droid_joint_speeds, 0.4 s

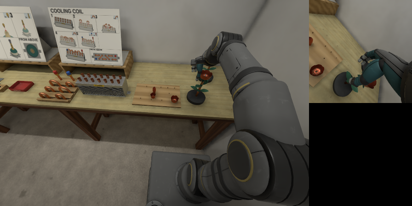R joints 7 -8 3 101 6 51 -10, 472 0 198, 0 0 -100, 100 6 0, 52, tips 13 7 105, 20 72 105, 5 72 105. Torso joints 382. Camera 14 165 547, 61 5 -79, 8 -100 0

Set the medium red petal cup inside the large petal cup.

[-0.07, -0.05, 0.31, 0.68, -0.28, -0.65, 0.54, 0.36, 0.000, -0.013, 0.000, 0.001, 0.007, 0.000, 0.000, 0.006, 0.001, 0.000]
